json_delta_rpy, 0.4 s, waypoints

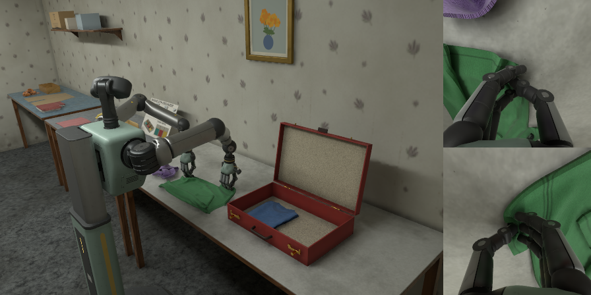R 620 -94 18, -7 0 -100, -100 0 7, 0, tips 0 -8 143, 23 5 145, 0 10 146, -23 5 145. L 543 174 34, 0 0 -100, 100 0 0, 0, tips 0 -5 140, 23 6 144, 0 -16 152, -23 6 144. Base. Camera -527 -1461 949, 59 72 -36, 76 -65 -6

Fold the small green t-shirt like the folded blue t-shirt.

{"right": {"position": {"x": -6.6, "y": -1.4, "z": 20.0}, "rotation": {"roll": 0.0, "pitch": -2.2, "yaw": 0.0}, "thumb": {"thumb_x": 0.0, "thumb_y": 6.2, "thumb_z": -2.1}, "index": {"index_x": 0.0, "index_y": -1.6, "index_z": -1.0}, "middle": {"middle_x": 0.0, "middle_y": -7.0, "middle_z": -1.8}, "ring": {"ring_x": 0.0, "ring_y": -1.9, "ring_z": -0.5}}, "left": {"position": {"x": 0.1, "y": -0.2, "z": 0.0}, "thumb": {"thumb_x": 0.0, "thumb_y": -2.4, "thumb_z": -0.8}, "index": {"index_x": 0.0, "index_y": 0.4, "index_z": -0.1}, "middle": {"middle_x": 0.0, "middle_y": 22.5, "middle_z": -8.9}, "ring": {"ring_x": 0.0, "ring_y": 0.6, "ring_z": 0.3}}}
